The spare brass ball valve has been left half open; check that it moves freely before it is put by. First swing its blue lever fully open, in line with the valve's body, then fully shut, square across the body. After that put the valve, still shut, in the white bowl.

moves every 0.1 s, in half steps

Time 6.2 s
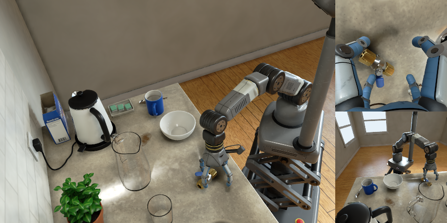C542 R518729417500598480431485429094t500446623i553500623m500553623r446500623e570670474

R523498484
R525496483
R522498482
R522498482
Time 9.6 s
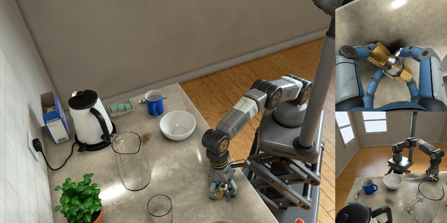C542 R524739412510599490430500428068t500461622i529500621m500543624r476500618e567681466

hold
R502494503i466501482r527501486
R502484506500502500500i466502482r527502486
R500470510500506500500i466502481r527502486
R496448522500512500500i466502481r527502486
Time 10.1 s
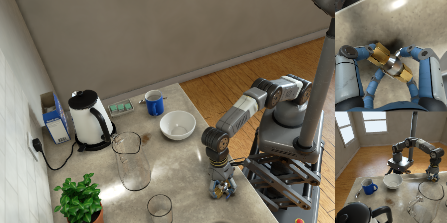C542 R523737413510599490429500430068t500462622i529500621m500543624r476500619e567679466

R494428536500516500500i466502481r527502486
R490412548500522500500i466503481r527503486
R487408555500528500500i466503481r527503486
R484416565501532502500i466503481r527503486
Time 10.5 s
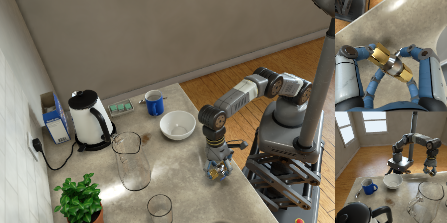C542 R521720422508599488419500442068t500462622i529500621m500543624r476500619e568672473

R483430573501536502500i466504481r527504486
R481450584500542500500i466504481r527504486
R477468594500548500500i466504481r527504486
R476484602500552500500i466504481r527504486
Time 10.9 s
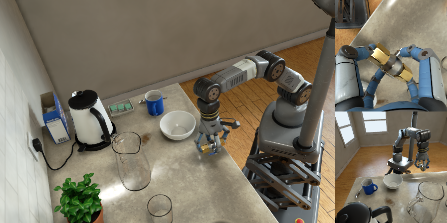C542 R517709440504599486405500470068t500462622i529500621m500543624r476500619e572662484

R475492605500552500500i466505482r527505487
R474494606503554500500t500532488i466505481r527505487
R474496606503554500500i466505481r527505487
R474496606500554500500i466505481r527505486
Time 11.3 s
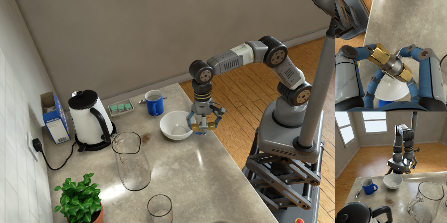C542 R511708463499599486400500510068t500462622i529500621m500543624r476500619e575655495

R474494606500554500500i466505481r527505486
R474494606501554502500i466505481m500450473r527505486
R474494606503554500500i466505481r527505486
R474494606503554500500i466506481r527506486
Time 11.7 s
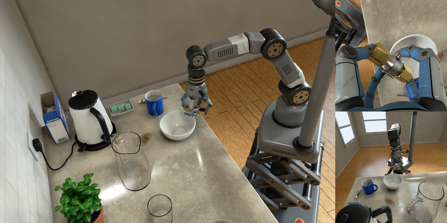C542 R505708486493599487413500549068t500462622i529500621m500543624r476500619e576654503

R474496606501554502500t500531489i466506481r527506487
R474496606501554502500i466506481r527506487
R475498605500554500500i466506481r527506487
R478516591500548500500i466506481r527506487
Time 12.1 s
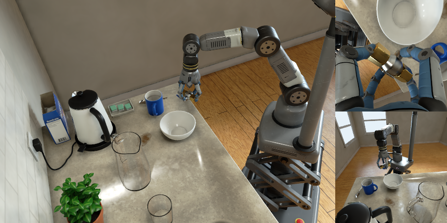C542 R499708509489599491439501579068t500462622i529500621m500543624r476500619e574655510

R483540573503538500500i466506481r527506487
R489568554503528500500i466506481r527507487
R494588541500520500500t500530489i466507481r527507487
R496592529500514500500i466507481r527507487
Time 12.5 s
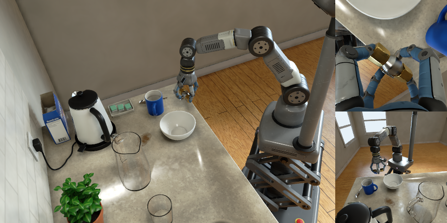C542 R496722522488599494459501591068t500462622i529500621m500543624r476500619e570658514

R498582521501510502500t500530490i466507481r527507487
R499560513501506502500i466507481r527507487
R503538508i467507481r527507487
R504516502500502500500i467507481r526507487
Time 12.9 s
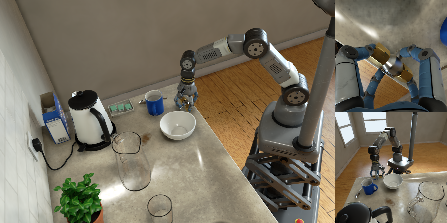C542 R495737525487599495464500593069t500462622i529500621m500543624r476500619e567660516

R503502500i467507481r526508487
R503496500t500529490i467508481r526508487
Ri467508481r526508487
R507496503i467508481r526508487
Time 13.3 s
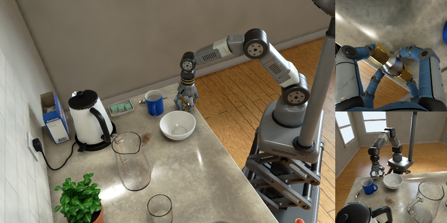C542 R495738525487599495464500593069t500462622i529500621m500543624r476500619e567660516

R520498508i467508481r526508487
R532500514i467508481r526508487
R534502513i467508481r526509487
R528506509t500522494i472504487m500459483r521504491
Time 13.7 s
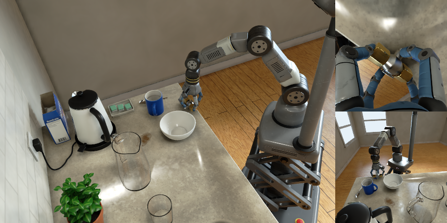C542 R501739527487599495464500593069t500461622i529500621m500543624r476500619e570658516

R516504506t500508499i490503497m500485497r507503498
Rt500499500i501500500m500501500r499500500
R504498502t500497500i503500500m500503500r497500500
Rt500496499i505500500m500505500r496500500
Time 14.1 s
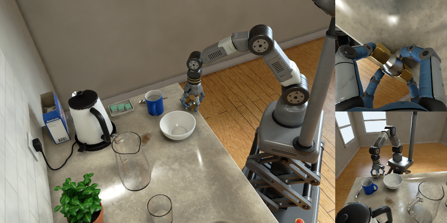C542 R502739527487599495464500593075t500458622i531500621m500546624r474500619e571657517

Rt500493501i517500502m500507500r481500503
Rt500492501i519500502m500507500
Rt500496501m500502500r485500503
R503498500500500503500t500501500i505500500m500496499
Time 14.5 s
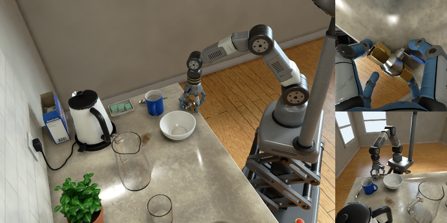C542 R502739528487599495464500593087t500451623i548500623m500552624r456500623e571657517

R503498500496500508500i499500500m500494499
R506498501493500515500t500502500r498500500
R506498501490500524500m500498500
R506498501487500531500
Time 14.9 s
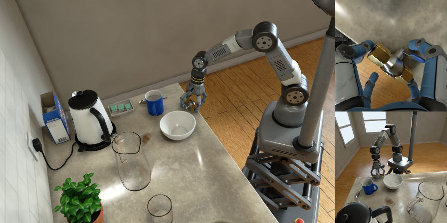C542 R502740527474596490464500593080t500454623i547500623m500547623r454500623e575655517

R507498503485500535500
R507500503485500535500
R507500503485500535500
R506498501485500535500
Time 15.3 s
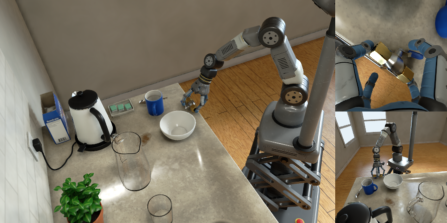C542 R503740528453586481464501593080t500454623i546500623m500547623r454500623e582651519

R506500501485500535500
R504500502485500535500
R504498502489500530500
R502498503493500522500
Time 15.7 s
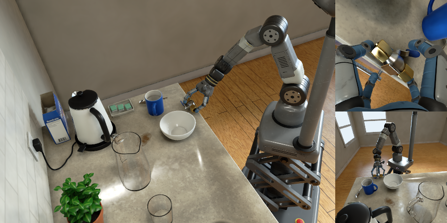C542 R503740528433570474464501593080t500454623i546500623m500547623r454500623e584651521

R501498502496500512500
hold
hold
Rt500505500i495500500m500495500r505500500
hold
